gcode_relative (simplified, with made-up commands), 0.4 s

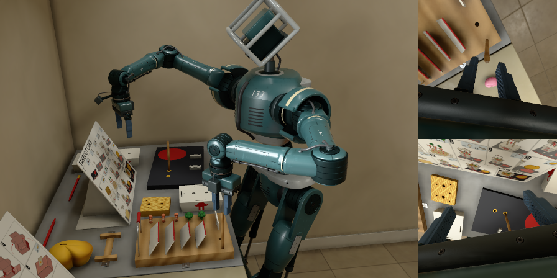R 478 -336 274, 0 1 -100, 1 -100 -1, 110. L 369 229 181, -2 -2 -100, -38 93 -1, 30. Base. Camera 898 1112 836, -45 -81 -38, -87 49 -2

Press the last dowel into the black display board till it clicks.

T2 G91 G1 X1.4 Y0.0 Z-34.4 A-0.2 B0.6 C0.0 S29.9
